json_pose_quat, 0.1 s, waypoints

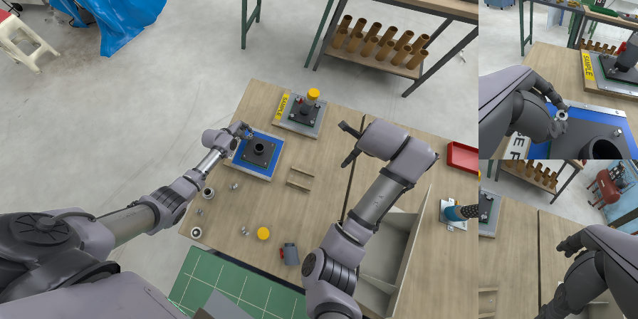R 621 -128 317, -13 -4 -99, 94 -33 -11, 96, tips 15 -12 123, 26 105 124, 5 106 125, -16 106 122, -40 102 103. L 604 247 66, 33 -62 -71, -82 -56 11, 2, tips 13 -36 124, 22 -63 125, 5 -45 63, -12 -43 56, -28 -40 51. Base. Camera 206 32 924, 30 21 -93, 57 -82 0
{"right": {"position": [0.621, -0.128, 0.317], "rotation": [0.022, -0.812, -0.580, 0.062], "gripper": 0.096, "thumb": [0.015, -0.012, 0.123], "index": [0.026, 0.105, 0.124], "middle": [0.005, 0.106, 0.125], "ring": [-0.016, 0.106, 0.122], "little": [-0.040, 0.102, 0.103]}, "left": {"position": [0.604, 0.247, 0.066], "rotation": [0.220, 0.828, -0.413, 0.309], "gripper": 0.002, "thumb": [0.013, -0.036, 0.124], "index": [0.022, -0.063, 0.125], "middle": [0.005, -0.045, 0.063], "ring": [-0.012, -0.043, 0.056], "little": [-0.028, -0.040, 0.051]}, "base": [0.000, 0.000, 0.000]}

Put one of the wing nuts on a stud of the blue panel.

{"left": {"position": [0.607, 0.247, 0.066], "rotation": [0.220, 0.828, -0.412, 0.309], "gripper": 0.000, "thumb": [0.017, -0.040, 0.123], "index": [0.022, -0.059, 0.124], "middle": [0.005, -0.045, 0.065], "ring": [-0.012, -0.043, 0.057], "little": [-0.027, -0.040, 0.051]}}
